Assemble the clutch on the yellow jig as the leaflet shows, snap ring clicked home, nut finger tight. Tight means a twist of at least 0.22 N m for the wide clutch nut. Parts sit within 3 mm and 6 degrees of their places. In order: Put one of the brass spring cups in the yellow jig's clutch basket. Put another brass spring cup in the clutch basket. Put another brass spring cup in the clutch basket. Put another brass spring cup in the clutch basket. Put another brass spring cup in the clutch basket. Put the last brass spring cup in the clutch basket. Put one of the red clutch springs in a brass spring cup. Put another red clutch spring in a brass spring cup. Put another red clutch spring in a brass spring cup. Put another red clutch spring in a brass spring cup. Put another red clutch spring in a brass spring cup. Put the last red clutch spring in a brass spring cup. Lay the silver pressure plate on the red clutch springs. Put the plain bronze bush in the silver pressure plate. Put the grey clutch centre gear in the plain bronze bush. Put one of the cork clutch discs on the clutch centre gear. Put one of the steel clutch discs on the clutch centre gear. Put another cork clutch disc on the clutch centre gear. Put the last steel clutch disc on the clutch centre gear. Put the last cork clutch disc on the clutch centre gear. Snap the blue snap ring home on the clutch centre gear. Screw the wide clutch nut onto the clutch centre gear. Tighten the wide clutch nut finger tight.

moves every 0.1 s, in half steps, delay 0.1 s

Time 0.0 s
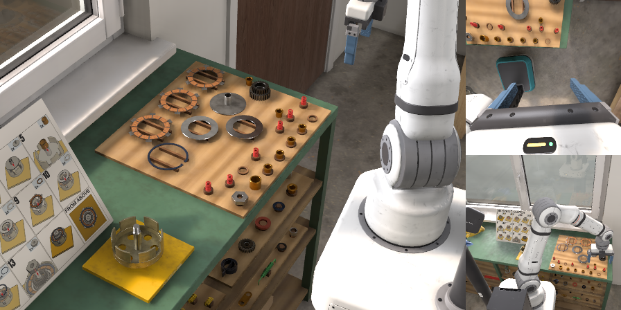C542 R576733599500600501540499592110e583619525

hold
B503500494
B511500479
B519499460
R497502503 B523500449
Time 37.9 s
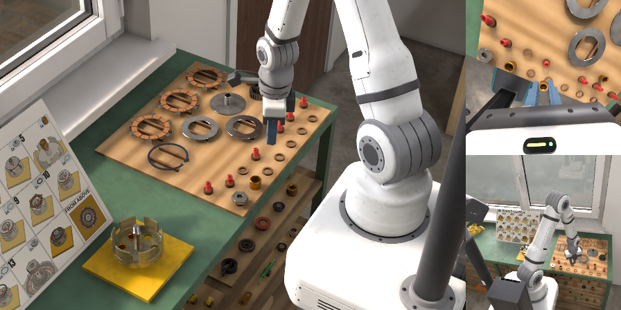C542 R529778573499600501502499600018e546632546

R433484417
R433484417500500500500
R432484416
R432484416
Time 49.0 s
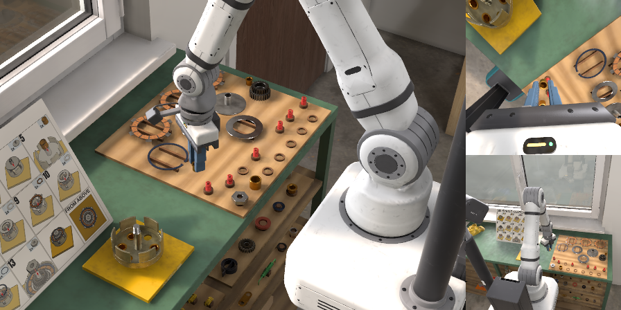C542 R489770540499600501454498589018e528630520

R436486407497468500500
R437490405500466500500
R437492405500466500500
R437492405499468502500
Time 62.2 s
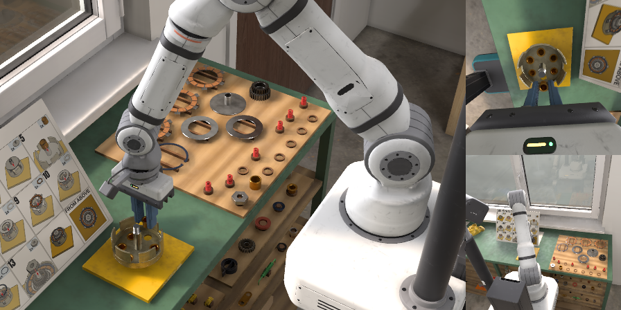C542 R466777507499600500414499551019e512637502

R502536501
R500540500
R500530500
R501522498
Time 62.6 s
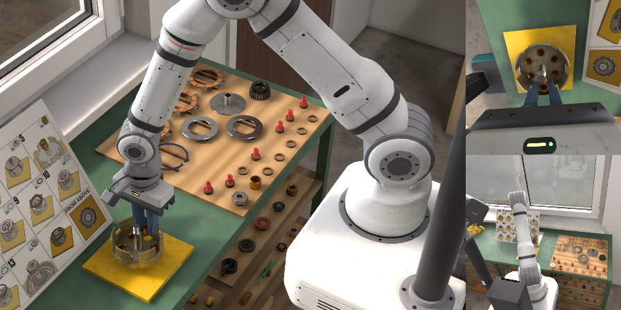C542 R466782508499600500414500551019e508641502

R500514500
R500508500
hold
hold
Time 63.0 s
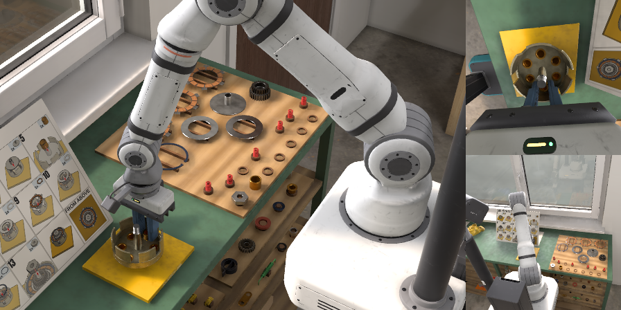C542 R467786507499600500414499551019e506643503

hold
R502504501
R502510501500500500514
R502508501500500500505
hold
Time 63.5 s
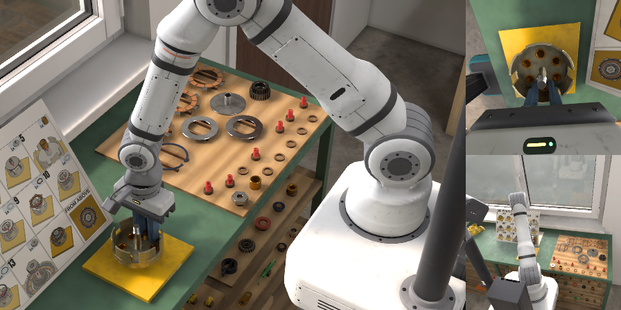C542 R467787508499600500414499551019e505644503

hold
R501500498
hold
hold
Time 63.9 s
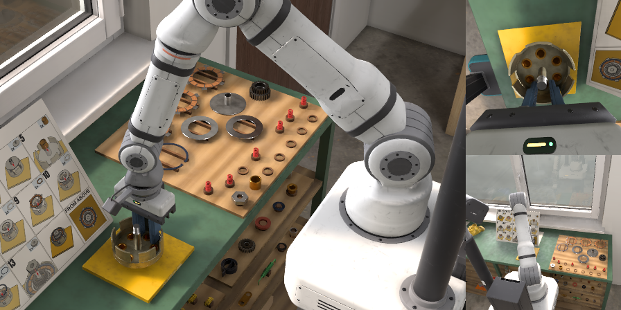C542 R467787508499600500414499551024e505644503

hold
R500478500
R500452500
R502420501
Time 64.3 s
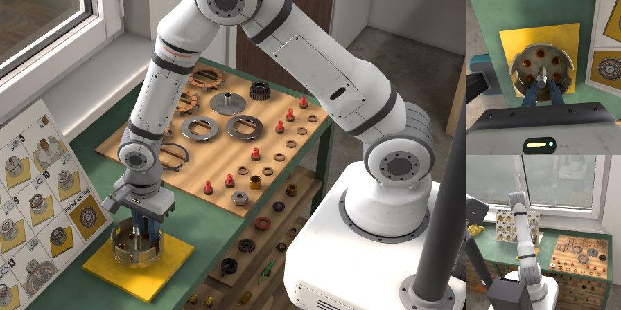C542 R466784508499600500414499551024e506643503

R504408505500502500504
R518432527500514500500
R536470550500526500500
R546498566500534500500
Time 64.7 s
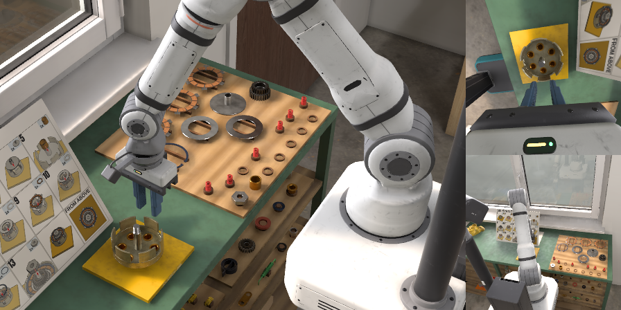C542 R469769511499600500418499557028e518633503

R550508571500538500497
R553512571500540500500
R552512573500538500500
R552512573501538498500
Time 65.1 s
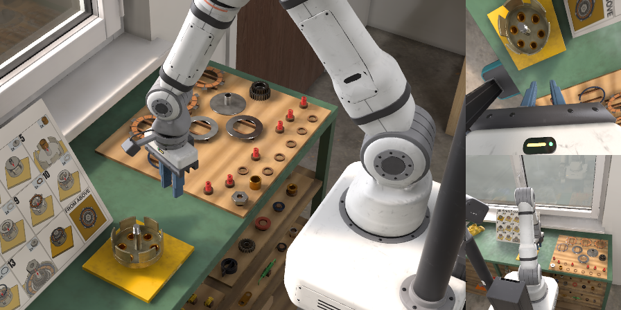C542 R480771526498600500437499577025e522631511

R550512571501538498500
R551514570500538500500
R550516569500538500500
R543526557501530498500
